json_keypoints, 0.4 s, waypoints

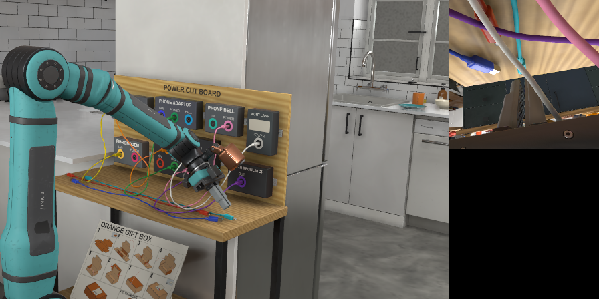R 621 -85 43, 19 -68 -71, 96 27 0, 4. Camera -525 -1259 545, 68 70 -20, 72 -69 4
{"arm": {"points": [597.7, -4.1, 128.1, 609.1, -88.7, 42.9, 632.4, -82.1, 42.9]}}

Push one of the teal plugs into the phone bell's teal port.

{"arm": {"points": [599.3, -9.7, 117.2, 601.2, -97.1, 32.0, 643.7, -85.0, 32.0]}}
